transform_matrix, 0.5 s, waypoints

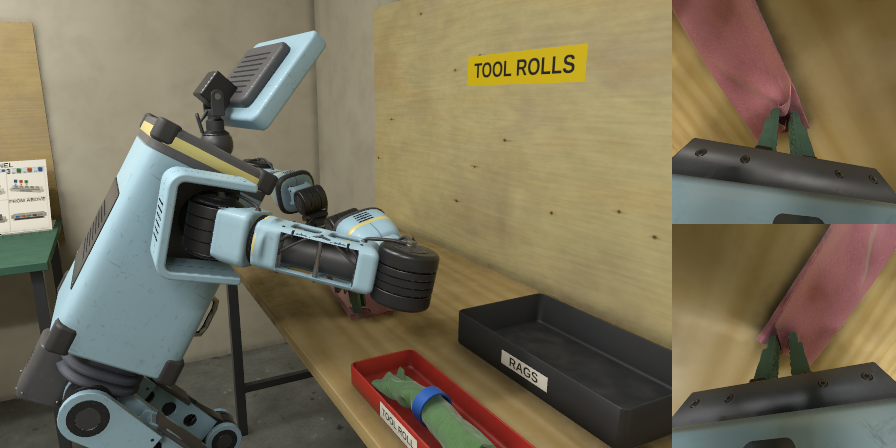R 409 -115 27, 24 21 -95, 72 62 32, 15. L 441 117 26, 20 -22 -96, -63 72 -30, 15. Base. Camera -80 -1161 501, 37 90 -24, 92 -39 -2
right matrix: -0.654 0.719 0.236 0.409 0.756 0.618 0.215 -0.115 0.009 0.319 -0.948 0.027; gripper: 0.015
left matrix: -0.751 -0.630 0.197 0.441 -0.660 0.718 -0.221 0.117 -0.002 -0.296 -0.955 0.026; gripper: 0.015
base: 0.000 0.000 0.000

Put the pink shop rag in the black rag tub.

right matrix: -0.651 0.723 0.230 0.407 0.759 0.619 0.203 -0.117 0.004 0.306 -0.952 0.033; gripper: 0.025
left matrix: -0.748 -0.635 0.194 0.439 -0.664 0.716 -0.215 0.120 -0.003 -0.290 -0.957 0.032; gripper: 0.025
